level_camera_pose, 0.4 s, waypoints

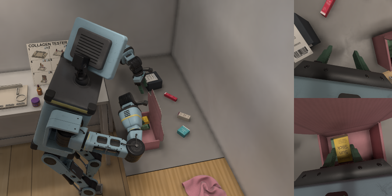R 30 1341 1206, 43 90 12, 29 0 -96, 43. L 43 1344 1490, 31 94 -10, -29 0 -96, 66. Base. Camera 1464, 3 69 72, 100 -5 0
R507835551543590512529500404043 L511836623531594490471500404066 B500500500

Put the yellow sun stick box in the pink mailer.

R510839543541591511525500403034
